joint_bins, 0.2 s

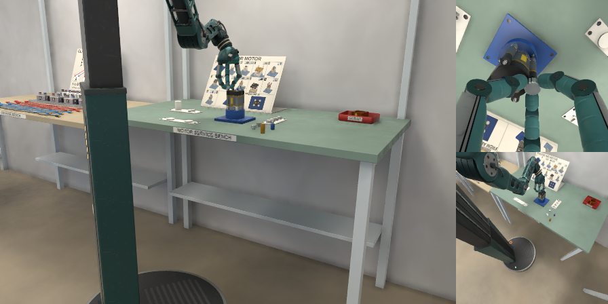R joints -52 35 69 -42 -107 -91, 427 334 1002, 1 0 -100, -67 74 0, 16, tips 0 -16 151, 15 9 151, -14 8 152. Torso joints 826. Base. Camera -227 -1204 1166, 38 89 -26, 92 -39 0

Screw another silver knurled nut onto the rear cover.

128 122 140 129 141 104 30 128 123 130 134 132 131 121 132 131 128 128 128 128
